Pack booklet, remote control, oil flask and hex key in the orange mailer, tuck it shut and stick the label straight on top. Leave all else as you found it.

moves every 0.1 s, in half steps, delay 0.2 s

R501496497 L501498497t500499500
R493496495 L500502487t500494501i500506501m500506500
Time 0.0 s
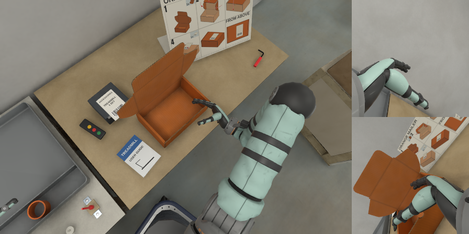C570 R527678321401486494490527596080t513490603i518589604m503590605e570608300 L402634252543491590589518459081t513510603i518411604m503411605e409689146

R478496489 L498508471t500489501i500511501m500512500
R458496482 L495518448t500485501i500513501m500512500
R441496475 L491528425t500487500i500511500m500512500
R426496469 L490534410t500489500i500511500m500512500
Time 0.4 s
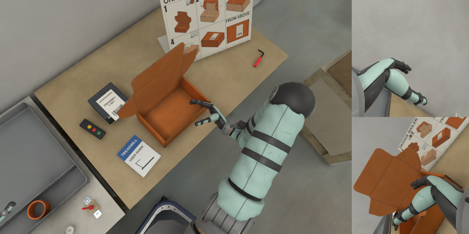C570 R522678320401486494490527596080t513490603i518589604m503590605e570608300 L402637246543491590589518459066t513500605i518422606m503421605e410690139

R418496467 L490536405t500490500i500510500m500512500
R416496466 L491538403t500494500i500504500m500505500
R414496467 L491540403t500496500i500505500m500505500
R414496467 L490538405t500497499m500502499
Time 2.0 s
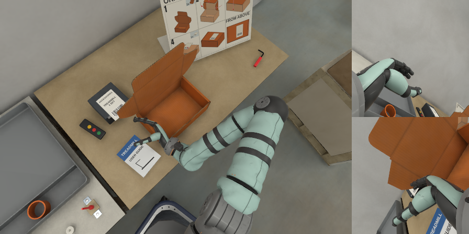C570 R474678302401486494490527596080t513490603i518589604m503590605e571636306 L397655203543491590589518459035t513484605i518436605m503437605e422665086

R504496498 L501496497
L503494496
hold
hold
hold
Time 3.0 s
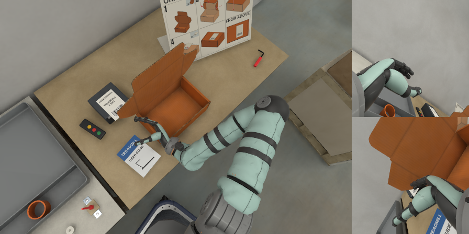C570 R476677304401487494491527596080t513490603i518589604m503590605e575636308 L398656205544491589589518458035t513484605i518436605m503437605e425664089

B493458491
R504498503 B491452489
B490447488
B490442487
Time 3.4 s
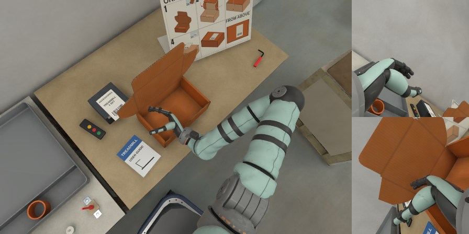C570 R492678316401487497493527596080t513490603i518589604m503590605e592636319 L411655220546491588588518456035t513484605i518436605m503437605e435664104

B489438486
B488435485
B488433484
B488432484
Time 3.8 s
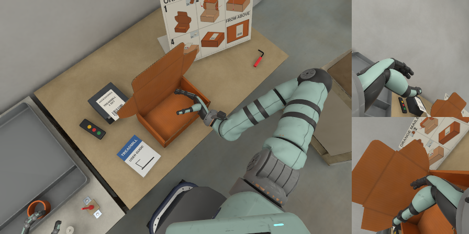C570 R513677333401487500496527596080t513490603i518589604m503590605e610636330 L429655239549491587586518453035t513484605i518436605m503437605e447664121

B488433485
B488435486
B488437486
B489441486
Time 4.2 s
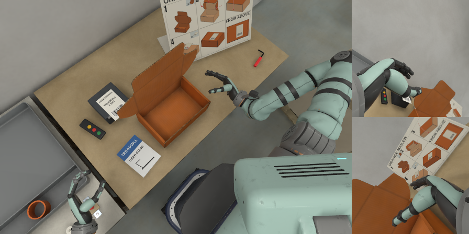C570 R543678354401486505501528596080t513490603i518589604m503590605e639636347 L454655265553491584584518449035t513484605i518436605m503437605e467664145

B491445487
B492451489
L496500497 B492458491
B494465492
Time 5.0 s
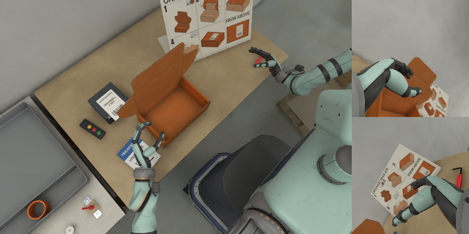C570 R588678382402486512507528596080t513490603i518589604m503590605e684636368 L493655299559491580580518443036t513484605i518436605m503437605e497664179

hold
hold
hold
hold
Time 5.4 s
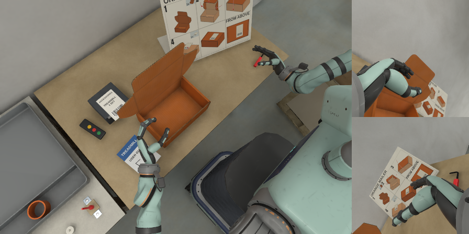C570 R589678383402487512508527596080t513490603i518589604m503590605e685636368 L494655300559491580580518443036t513484605i518436605m503437605e498664180

hold
hold
hold
hold
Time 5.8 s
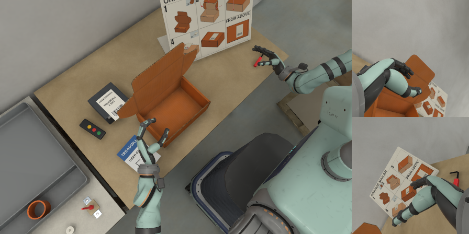C570 R589678383402486512508527596080t513490603i518589604m503590605e685636368 L494655300559491580580518443036t513484605i518436605m503437605e498664180

L498500501497498504500
L494506510493496513500
L488516520487492526500
L479528529477488542500
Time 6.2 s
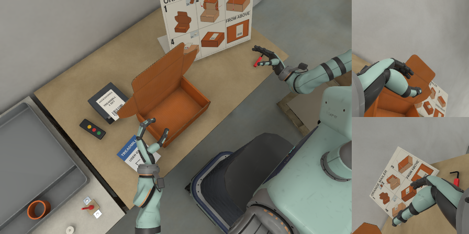C570 R589678383402486512508527596080t513490603i518589604m503590605e685636368 L494656300559494581580519443036t513484605i518436605m503437605e497665181

L476540536468490554500e479506532
L477548537458496566500e475508538
L482552535453506578500e472508545
L486554528448520585500e469506551
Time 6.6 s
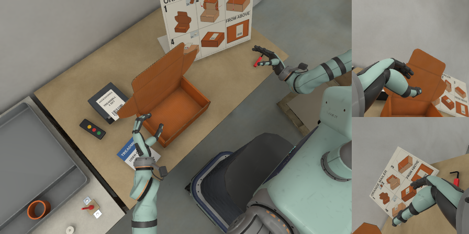C570 R589678383402486512508527596080t513490603i518589604m503590605e685636368 L489663307551523583577533445036t513484605i518436605m504437605e494666185

L496550518447536588500e467500557
L502540508450552588500e468494558
L506528499456564587500e469490560
L510516493462574582500e471488559
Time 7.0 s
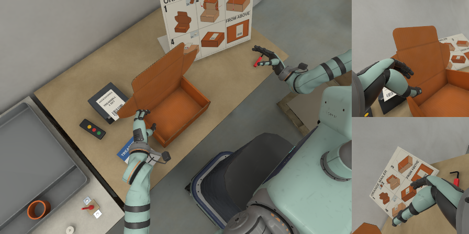C570 R589678383402487512508527596080t513490603i518589604m503590605e685636368 L486679313525581553532545417036t513485605i518436605m504437605e486667199

L508506489469578574500e473486555
L505496488477576563500e478482551
L503492489484568550500e482484542
L502490492490552537500e488488532
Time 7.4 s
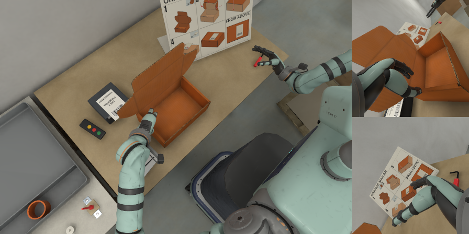C570 R589678383402486512508527596080t513490603i518589604m503590605e685636368 L486683311495596527467524409036t513485605i518436605m503437605e482665209

L502492495495536523500e492492523
L500494496497516511500e496496514
L501496497499504503500
hold
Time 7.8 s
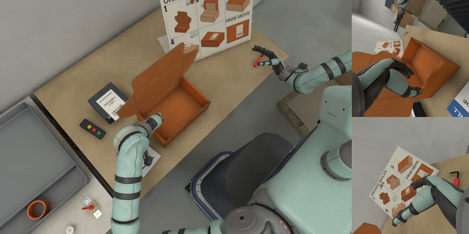C570 R589678383402486512508527596080t513490603i518589604m503590605e685636368 L486682309477594525428501430036t513485605i518436605m504437605e479663215

hold
L502510499
L502524499
L502538499
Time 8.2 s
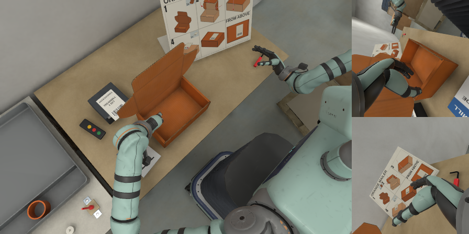C570 R589678383402486512508527596080t513490603i518589604m503590605e685635368 L486682309476594525428500431036t513485605i518436605m504437605e479663216

L502548499t500496500i500503500m500503500
L502544499t500496499i500502500m500501500
L503536496t500491498i500505499m500502499
L503530496t500499500i500501500m500501500
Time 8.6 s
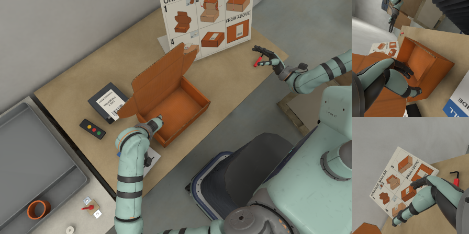C570 R589678383402487512508527596080t513490603i518589604m503590605e685635368 L486692310477594525428500431033t513483605i518438605m504438605e482669215

L502522499t500495499i500504500m500502500
L499512498t500503501i500500501m500501501
L501502497m500501500
hold
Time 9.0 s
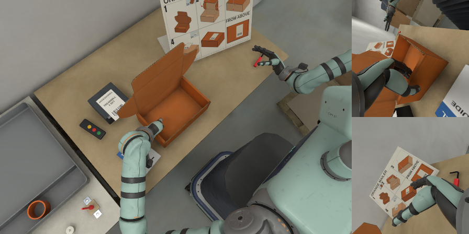C570 R589678383402486512508527596080t513490603i518589604m503590605e685635368 L486698310476594525428500431025t513478604i518441605m504440605e484672214

Lt500498500i500504500m500503500
Lt500495500i500507500m500505500
Lt500495500i500507500
Lt500495500i500507500m500505500
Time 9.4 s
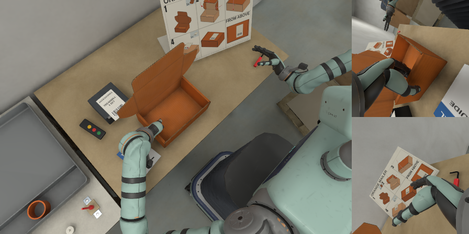C570 R589678383402486512508527596080t513490603i518589604m503590605e685635368 L486698309476594525428500431023t513478605i518444606m504442605e484672214

Lt500496500i500507500m500505500
Lt500495500i500507499m500505500
Lt499495500i500507499m500505500
Lt499495500i500502499m500505500
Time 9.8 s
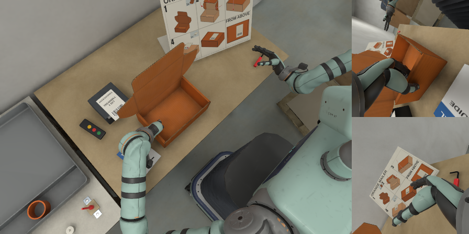C570 R589678383402486512508527596080t513490603i518589604m503590605e685635368 L486698310476594525428500431012t513474605i518451606m504448605e484672214

Lt500500499m500505500
Lt500500499m500505500
Lt500493498i500504499m500501499
Lt501486496i499507498m500501498
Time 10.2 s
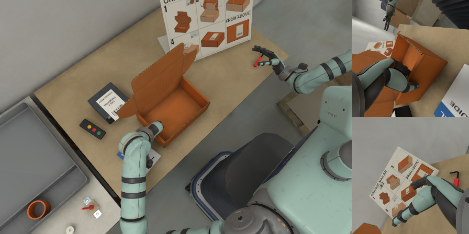C570 R589678383402486512508527596080t513490603i518589604m503590605e685635368 L486698309476594525428500431008t513473605i518453605m504453606e484672214

Lt502480493i499511496m500503497
Li499512495m500505497
hold
Lt501483494
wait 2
L516496505
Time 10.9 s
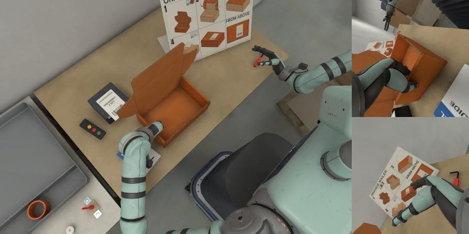C570 R589678383402486512508527596080t513490603i518589604m503590605e685635368 L486698310476594525428500431005t513470604i518453605m503453605e484672214

L533496514
L544496519
L554496523e506516531
L556496524e506518536
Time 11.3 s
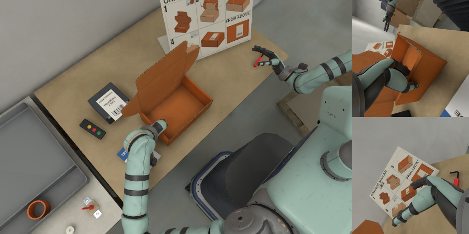C570 R589678383402487512508527596080t513490603i518589604m503590605e685635368 L491698312476594525428500431005t513470604i518453605m503453605e484673216

L556498524e506516536
L555498522e505514538
L555496522e506514540
L555496522e509514541
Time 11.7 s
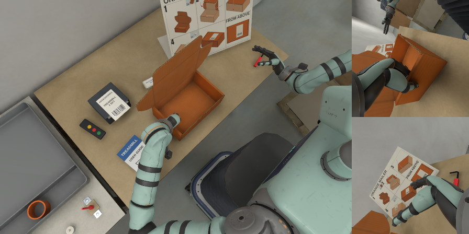C570 R589678383402486512508527596080t513490603i518589604m503590605e685635368 L504698318476594525428500431005t513470604i518453605m503453605e485677224

L554496523e509512543
L555496522e510512544
L555496522e512512543
L547496520e513510541
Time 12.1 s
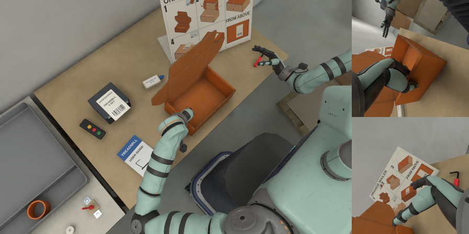C570 R589678383402486512508527596080t513490603i518589604m503590605e685635368 L515698323476594525428500431005t513470604i518453605m503453605e486679231

L535496515t501487496i499509497m500504499e512508530
L520496507t500496499i500503499m500501500e507504517
Lt500501500i500499500m500499500e503502505
Lt500501500i500499500
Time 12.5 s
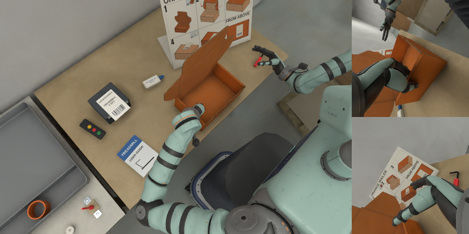C570 R589678383402486512508527596080t513490603i518589604m503590605e685635368 L524698328476594525428500431005t513470605i518453606m503452605e489681240

Lt500501500i500498500m500498500
Lt500502500i500498500m500497500
Lt500505500i500493500m500494500
Lt500510500i500489500m500489500
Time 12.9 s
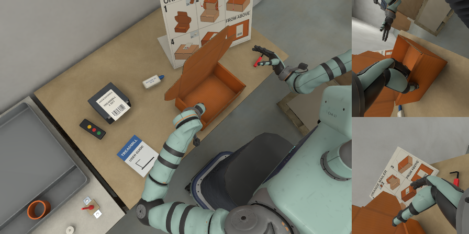C570 R589678383402486512508527596080t513490603i518589604m503590605e685635368 L525698328476594525428500431009t513473605i518451606m503451605e489682240

Li500489500
hold
Lm500497500
hold
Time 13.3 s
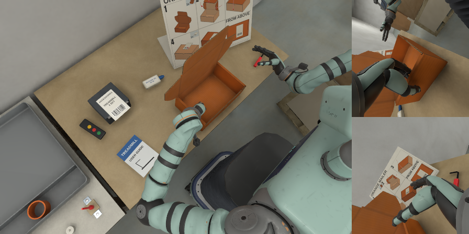C570 R589678383402486512508527596080t513490603i518589604m503590605e685635368 L525698328476594525428500431029t512481605i518440606m503440605e489681240

hold
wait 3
L501478497
L500458496
L489438488
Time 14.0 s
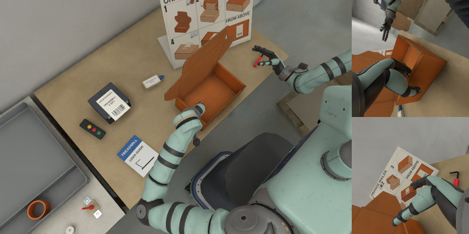C570 R589678383402486512508527596080t513490603i518589604m503590605e685635368 L525697328476594525428500431032t512483605i518438606m503438605e489681240

L471424477499498498500t500502500i500499500m501499500
L449434460498496496500t500507500i500494500m501493500e467452461
L430454442498494496500t500512500i500488500m500488500e476464431
L421466434499492498500t500516500i500484500m500484500e481470415
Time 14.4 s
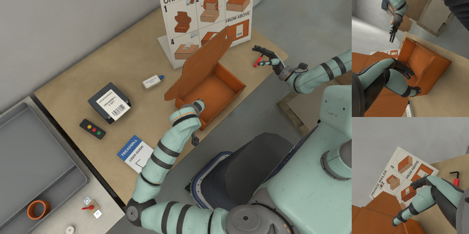C570 R589678383402486512508528596080t513490603i518589604m503590605e685635368 L518682323477594524429501430036t512485605i518436606m504436605e482670238

L416474434501492497500t500518500i500483500m500483500
L416488434500494496500t500517498i500485498m500484500
L415502432498494496500i500491498
L415514432499492498500e519494422
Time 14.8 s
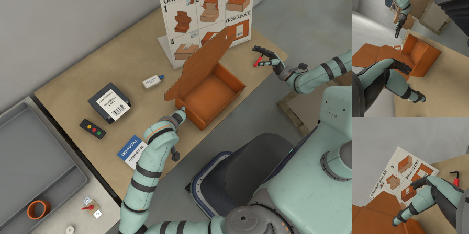C570 R589678383402486512508527596080t513490603i518589604m503590605e685635368 L500677308478595523433503426077t512505605i518415606m504416606e479664217

L416522434499492498500e525506429
L420528436497492499500m500499500e526506438
L427530442497492499500e523506451
L444526455
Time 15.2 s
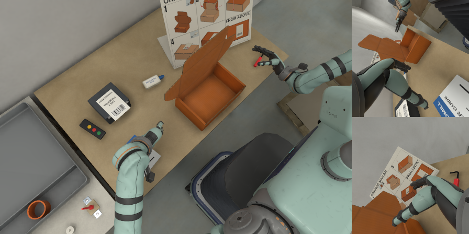C570 R589678383402486512508527596080t513490603i518589604m503590605e685635368 L484681296479595522436504423081t512510603i518413605m503411605e483664204

L462518468500496500500
L482510483
hold
L501498497498500501500
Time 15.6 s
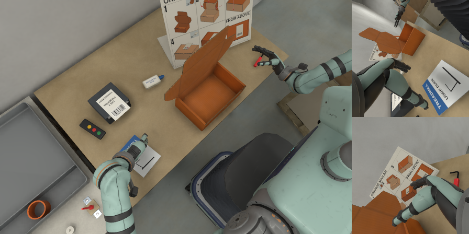C570 R589678383402487512508527596080t513490603i518589604m503590605e685636368 L473686288479596521439504421081t512510603i518413605m503411606e487665196

hold
hold
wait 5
Li500497499
Lt501505498i500492496m500497498
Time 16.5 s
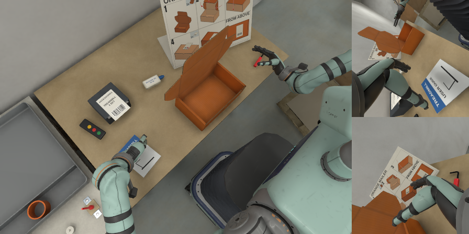C570 R589678383402486512508527596080t513490603i518589604m503590605e685636368 L473686287479596520439503421081t512510603i518413605m503411606e487665195

Lt499512494i500485492m500489494
Lt500517489i500483489m500483489
Lt498516488i500484488m500483488
Lt501510492i500488490m500489491
Lt501504496i500492492
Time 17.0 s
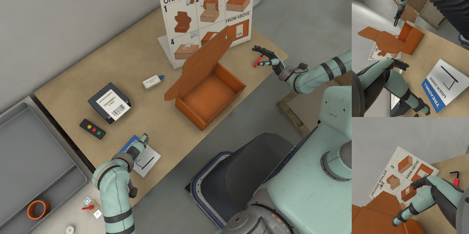C570 R589678383402486512508527596080t513490603i518589604m503590605e685636368 L473686287479596520439503421081t512521598i518401600m503401600e487665195

Lt501501498i500497497m500498498
Li500500499
L502504499t500496504i500506505m500505504
L502518499t500498502i500504503m500501501
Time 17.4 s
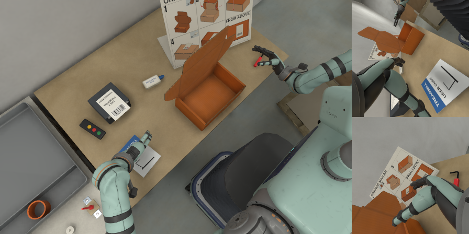C570 R589678383402486512508527596080t513490603i518589604m503590605e685636368 L473686287479596520439503421081t513531590i518389590m503390591e487665195

L502534499t500499501m500501501
L502550499t500499501i500502501m500501500
L502560499t500498501i500504502m500502501
L502564499t500498502i500501501m500503503
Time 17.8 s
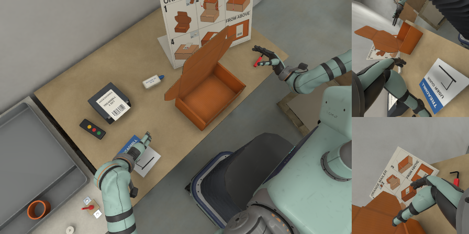C570 R589678383402486512508527596080t513490603i518589604m503590605e685636368 L473691287479596520439503421081t513529592i518394593m503392593e489668195

L502562499t500499500i500501501m500500501e524544507
L502556499i500499500m500501501e524540510
L502546499i500501500
L502532499t500497502i500503502m500502501
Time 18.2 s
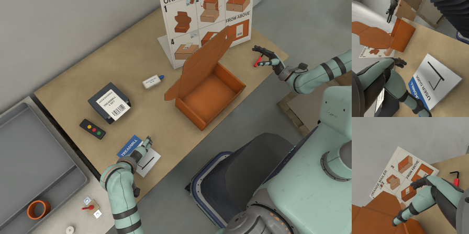C570 R589678383402487512508527596080t513490603i518589604m503590605e685636368 L473705288479596520439504421081t513527593i518396594m503394595e494677196

L502518499t500498502i500501501
L502506499t500500501i500501501
Li500499500m500501501
Lt500501500
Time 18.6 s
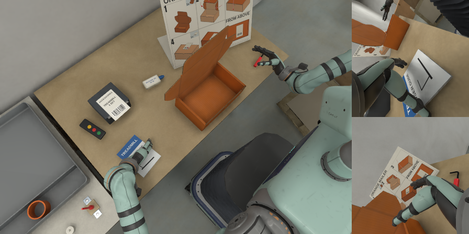C570 R589678383402486512508527596080t513490603i518589604m503590605e685636368 L473714288479596520439504421081t513525594i518397596m503395595e497681197

Lt500496502i500505503m500504503
Lt500490506i500512507m500510507
Lt500489507m500512508
Lt500491505i500505503m500505503
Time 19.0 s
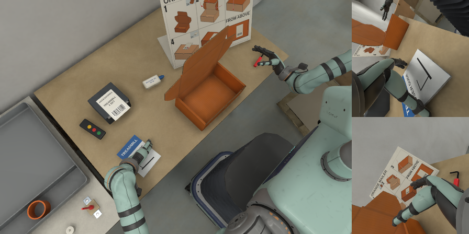C570 R589678383402486512508527596080t513490603i518589604m503590605e685636368 L474714288479596520439503421081t513522597i518402599m503400599e497681197

L501498497t500500501i500501500m500503501
Lt500502497i500504501m500501499
Lt501501498i500505502m500502500
Lt501498500i500506503m500505502
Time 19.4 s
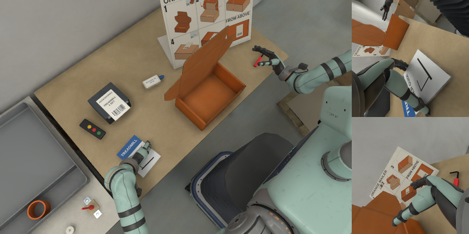C570 R589678383402486512508527596080t513490603i518589604m503590605e685636368 L474714288479596520439503421081t512520599i518405601m503405602e497681197

Lt500491504i500509505m500506504
Lm500506503
Lt500493503
L506500499500506500500t500493503m500505501
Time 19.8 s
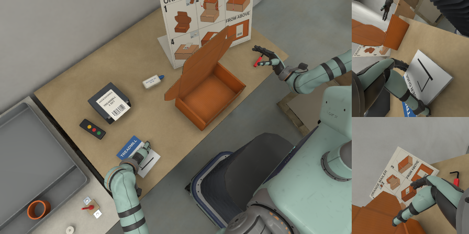C570 R589677383402486512508527596080t513490603i518589604m503590605e685636368 L474713288479596521439504421081t513520599i518406602m503407604e497681197

L523500501498516501500
L538500502498526501500
L548500501500532500500
L556500502500536500500
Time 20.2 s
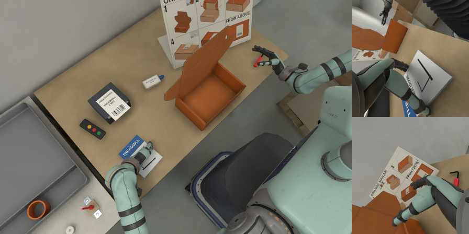C570 R589678383402486512508527596080t513490603i518589604m503590605e685636368 L478713288481596523431504428081t513520599i517407602m503407605e496681197

L556500502498538501500
L556502502498538501500t499492503m501504501
L556500504500538500500e495506521
L556500504500538500500e495508523
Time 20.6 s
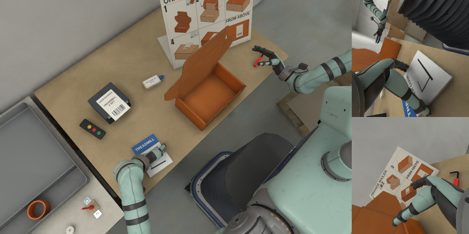C570 R589678383402486512508527596080t513490603i518589604m503590605e685636368 L488713289487596526416503446081t513520599i517407603m503407605e495680198

L556500504500538500500
L556500502500538500500
L556500502498538501500
L556500504498538501500
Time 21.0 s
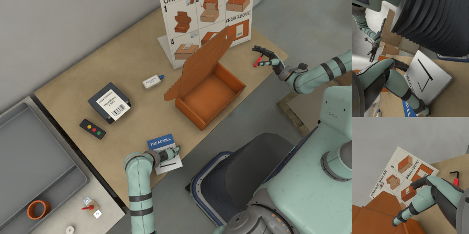C570 R589678383402486512508527596080t513490603i518589604m503590605e685636368 L502713290496595530403504475081t513520599i517407602m503407605e493681203

L556500504500538500500
L552500504500536500500
L547500502500532500500
L534500500500524500500
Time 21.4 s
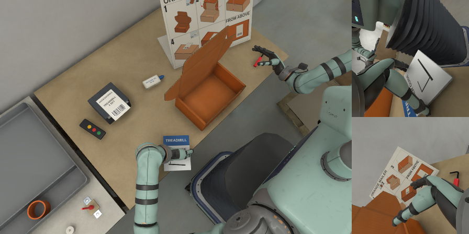C570 R589678383402486512508527596080t513490603i518589604m503590605e685636368 L513713291503596529400504499081t513520599i517407603m503407605e492681208

L518500499
hold
hold
L501498497
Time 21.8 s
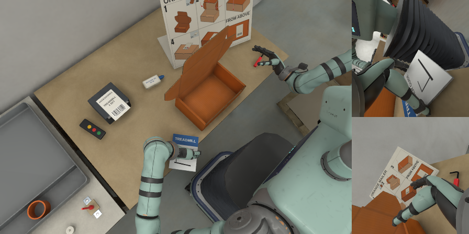C570 R589678383402486512508527596080t513490603i518589604m503590605e685636368 L518713291507596528401504513081t512519599i517407603m503407605e490681213

hold
hold
hold
L501498497
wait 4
Lt500496501i500504501m500502500
Lt500501500i500501500m500500501
Lt500501499i500499499m500499499
Lt500502499i500498499m500498499
